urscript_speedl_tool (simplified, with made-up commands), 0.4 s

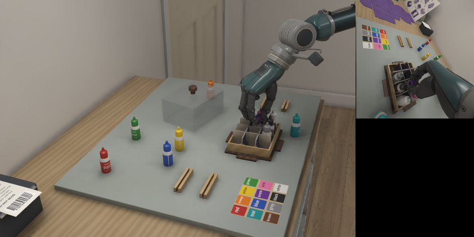R 180 516 925, -2 100 -2, -93 -3 -38, 11, tips 15 34 124, 24 60 125, 6 60 125, -10 42 57, -21 41 52. Base. Camera 596, -2 48 87, 100 5 0

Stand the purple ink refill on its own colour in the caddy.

speedl(in_tool([-0.001, 0.000, 0.000, 0.00, 0.00, 0.03]), a=5)
rq_move(220)
set_thumb([-0.001, -0.021, 0.004])
set_index([0.003, 0.011, 0.002])
set_middle([0.001, 0.013, 0.004])
set_ring([0.000, 0.000, 0.000])
set_little([0.000, 0.000, 0.000])
set_base([0.000, 0.000, 0.000])
